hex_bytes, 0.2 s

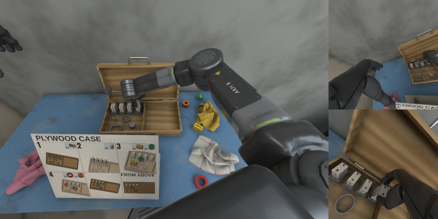R -154 551 503, -1 100 1, -1 -1 100, 30, tips 15 23 124, 23 68 125, 6 68 125, -10 42 56, -22 41 51. L -352 154 274, 0 100 0, 37 0 -93, 96, tips 15 12 123, 21 -106 124, 4 -106 125, -13 -107 122, -28 -104 102. Base. Head -22 50. Camera 649, 0 77 63, 100 -1 0

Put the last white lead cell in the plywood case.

80D7FD837800800800D7A800800800800800800800800800800800800800800800800800800800800800000800800800800800800800800800800800800800800800800800800800800
